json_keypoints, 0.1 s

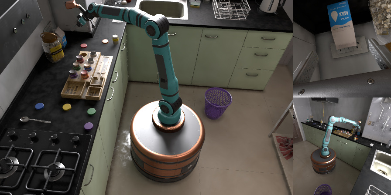R 398 790 1002, -6 79 -60, -100 -7 0, 94. Base. Camera -1121 21 1953, 68 9 -73, 15 -99 2
{"arm": {"points": [405.6, 694.5, 1074.7, 455.5, 793.9, 1001.9, 341.3, 785.6, 1002.3]}, "base": [0.0, 0.0, 0.000]}

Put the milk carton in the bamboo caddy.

{"arm": {"points": [404.0, 703.8, 1068.3, 454.1, 803.2, 995.5, 339.9, 795.0, 995.8]}, "base": [0.0, 0.1, 0.000]}
